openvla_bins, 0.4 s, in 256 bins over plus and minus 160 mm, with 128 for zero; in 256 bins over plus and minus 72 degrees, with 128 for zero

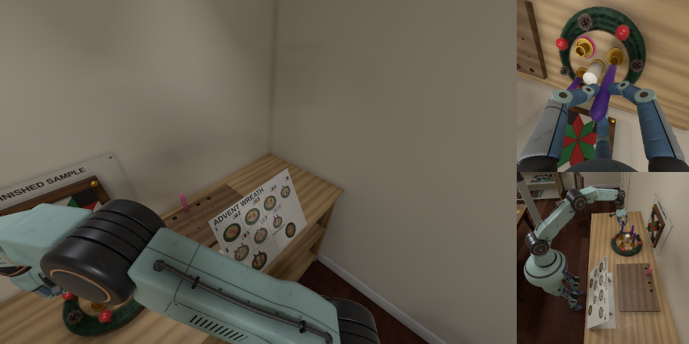R -520 295 552, 0 63 78, -87 38 -31, 15, tips 0 -14 146, 15 8 146, -14 8 146. Base. Camera 782, 0 -80 -60

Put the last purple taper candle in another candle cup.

127 143 137 128 128 129 0 128 128 128 128 128 128 128 128 128 128 128 128
